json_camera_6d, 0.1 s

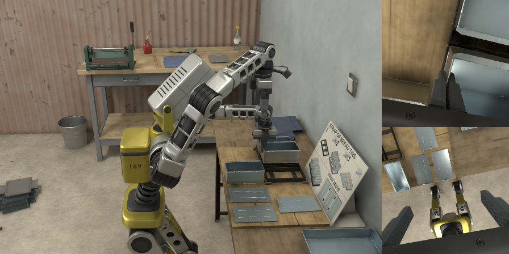R 253 -71 1441, 2 90 44, 4 44 -90, 110. L 362 114 1993, 1 90 44, 100 -2 1, 2. Base. Camera 1095, -2 -90 -44
{"right": {"position": [0.253, -0.071, 1.441], "rotation": [0.999, -0.034, 0.031, 0.043, 0.442, -0.896], "gripper": 0.110}, "left": {"position": [0.362, 0.114, 1.993], "rotation": [-0.019, -0.443, 0.896, 1.000, -0.019, 0.012], "gripper": 0.002}, "base": [0.000, 0.000, 0.000]}

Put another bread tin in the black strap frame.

{"right": {"position": [0.253, -0.071, 1.441], "rotation": [0.999, -0.035, 0.031, 0.043, 0.442, -0.896], "gripper": 0.110}, "left": {"position": [0.362, 0.121, 1.996], "rotation": [-0.027, -0.441, 0.897, 0.999, -0.038, 0.011], "gripper": 0.000}, "base": [0.000, 0.000, 0.000]}
